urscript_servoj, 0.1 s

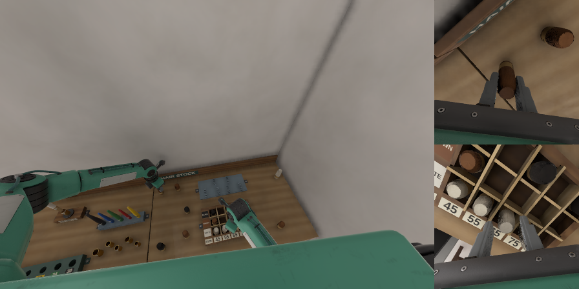R joints -12 8 -28 111 1 -96 -20, 329 -114 70, 0 0 -100, 76 -65 0, 42. L joints 64 40 -107 80 73 -54 8, 568 285 72, 0 0 -100, -64 -76 0, 26. Torso joints 890. Base. Head -6 47. Camera 134 -7 881, 68 -8 -73, -11 -99 0
servoj([-0.2149, 0.1381, -0.4919, 1.9362, 0.0182, -1.6775, -0.3530]) # right
rq_move(158) # right
servoj([1.1087, 0.7002, -1.8599, 1.3880, 1.2728, -0.9444, 0.1369]) # left
rq_move(195) # left
set_torso([0.890])
set_base([0.000, 0.000, 0.0000])
set_head([-0.1108, 0.8199])

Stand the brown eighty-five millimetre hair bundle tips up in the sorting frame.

servoj([-0.2132, 0.1015, -0.4422, 2.0395, -0.0008, -1.7994, -0.3083]) # right
servoj([1.1718, 0.7120, -1.8762, 1.5141, 1.2544, -1.0036, 0.2400]) # left
rq_move(255) # left
set_base([0.000, 0.000, -0.0004])
